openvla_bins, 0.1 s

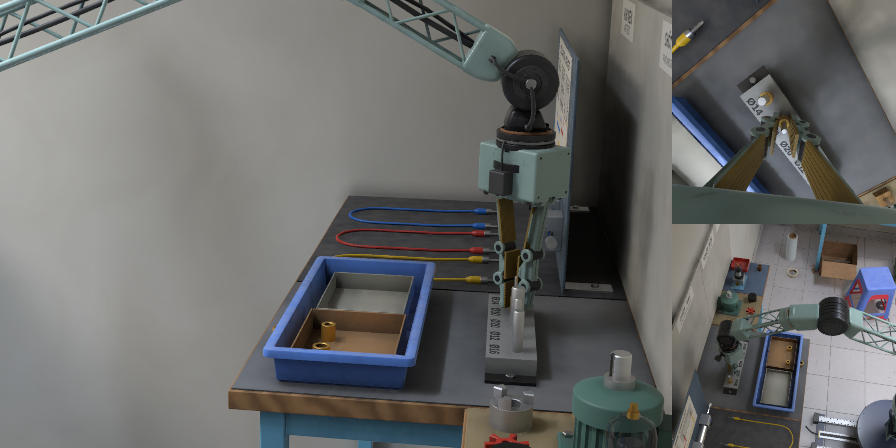R 285 111 1765, -1 97 25, 63 20 -75, 18. Camera 609, 1 -97 -25

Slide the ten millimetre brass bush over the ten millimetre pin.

128 128 128 128 127 128 41
